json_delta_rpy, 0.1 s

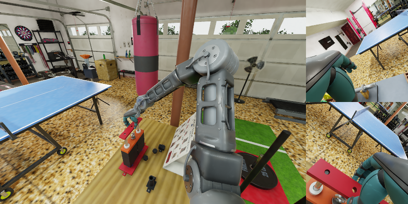R 349 -621 318, -1 -2 -100, 94 -34 -1, 34, tips 16 20 124, 25 69 125, 7 69 125, -10 43 56. L 498 342 366, 39 -1 -92, -92 0 -39, 96, tips 15 12 123, 21 -106 124, 4 -106 125, -13 -107 122. Base. Head -85 30. Camera 168 -90 803, 7 -86 -50, -100 -9 0

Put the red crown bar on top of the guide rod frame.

{"right": {"position": {"x": 0.0, "y": 0.0, "z": -2.7}, "grip": 0.20}}
